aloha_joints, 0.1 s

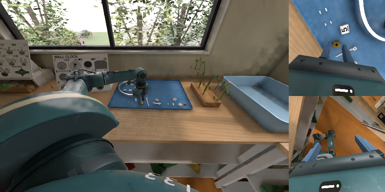R joints 153 58 -115 100 -53 114 -137, 349 -312 404, 0 0 -100, 0 -100 0, 110. L joints 60 71 -67 89 81 -84 116, 448 450 30, 1 -1 -100, 99 17 1, 35. Torso joints 328. Base. Head 45 38. Camera 90 61 488, 56 56 -62, 71 -71 0
[1.048, 1.242, -1.170, 1.556, 1.413, -1.463, 2.029, 0.32, 2.663, 1.013, -2.000, 1.739, -0.929, 1.990, -2.400, 1.00, 0.328, 0.000, 0.000, 0.000, 0.786, 0.664]

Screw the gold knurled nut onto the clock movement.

[1.037, 1.238, -1.174, 1.551, 1.408, -1.450, 2.028, 0.32, 2.663, 1.013, -2.000, 1.739, -0.929, 1.990, -2.400, 1.00, 0.328, 0.000, 0.000, 0.000, 0.785, 0.664]
